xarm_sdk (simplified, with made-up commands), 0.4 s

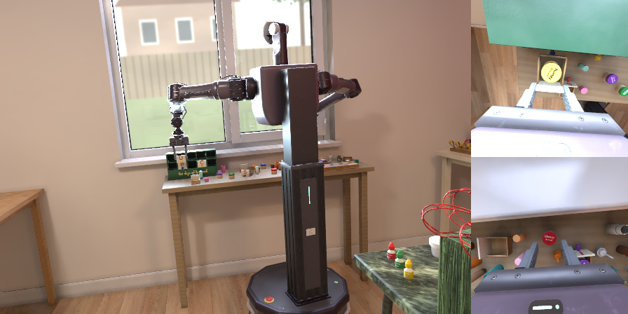R 488 -361 74, 25 -4 -97, -17 -99 0, 46. L 510 458 148, 0 0 -100, -17 -99 0, 51. Base. Camera -1496 730 481, 94 -28 -17, -30 -95 -7
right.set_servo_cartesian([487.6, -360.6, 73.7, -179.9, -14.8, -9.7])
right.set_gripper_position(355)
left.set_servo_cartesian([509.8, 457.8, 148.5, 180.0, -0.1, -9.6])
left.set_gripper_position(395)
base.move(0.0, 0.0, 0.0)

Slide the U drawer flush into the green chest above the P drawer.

right.set_servo_cartesian([488.4, -360.4, 69.0, -179.9, -14.7, -9.7])
left.set_servo_cartesian([511.3, 456.4, 148.6, 180.0, -0.1, -9.6])
left.set_gripper_position(334)
base.move(0.0, 0.1, 0.0)
